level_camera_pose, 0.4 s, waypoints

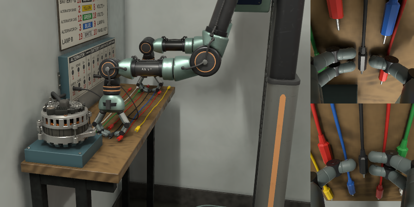R -17 500 1795, 6 99 13, -98 3 21, 17, tips 0 -18 130, 12 17 130, -12 17 131. L -144 500 1216, 0 99 -16, 97 -3 -22, 18, tips 0 18 129, 12 -16 130, -12 -17 131. Base. Camera 501, 0 30 95, 100 -1 0
R496625699506599513402503521017t500500500i500500500m500500500 L464625554500599484597497478018t500500500i500500500m500500500 B500500500

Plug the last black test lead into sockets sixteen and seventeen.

R496625699506599513402503521006t500505500i500494500m500493500 L464625554500599484597497478007t500496500i500505501m500507500
